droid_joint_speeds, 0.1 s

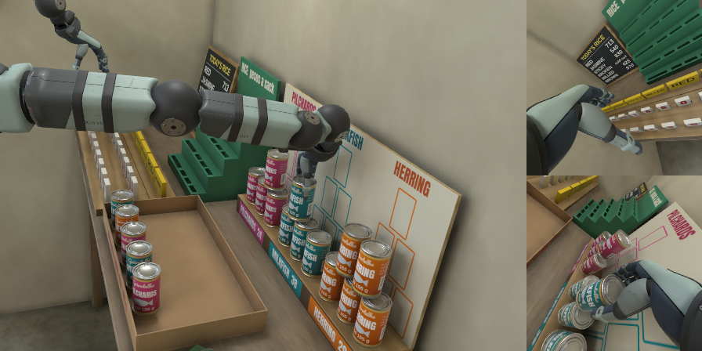R joints 100 48 19 22 -31 -70 -57, 579 -517 213, -1 -1 -100, 75 66 -1, 63, tips 13 1 105, 18 77 105, 3 77 106, -10 76 103. L joints 144 29 42 110 48 -2 -15, 538 176 307, 0 0 -100, -100 0 0, 81, tips 13 10 103, 18 -89 104, 3 -89 105, -11 -90 102. Torso joints 778. Base. Camera -260 -990 669, 75 52 -42, 61 -79 11

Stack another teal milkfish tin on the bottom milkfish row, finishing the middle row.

[0.30, 0.02, -0.21, 0.07, -0.16, -0.10, 0.21, 0.20, 0.000, 0.000, 0.000, 0.000, 0.000, 0.000, 0.000, 0.000, 0.000, 0.000, 0.000, 0.000, 0.00, 0.01, 0.00, 0.01, 0.00, 0.00, 0.00, 0.00, 0.000, 0.000, 0.000, 0.000, 0.000, 0.000, 0.000, 0.000, 0.000, 0.000, 0.000, 0.000, 0.001, 0.000, 0.000, 0.00]
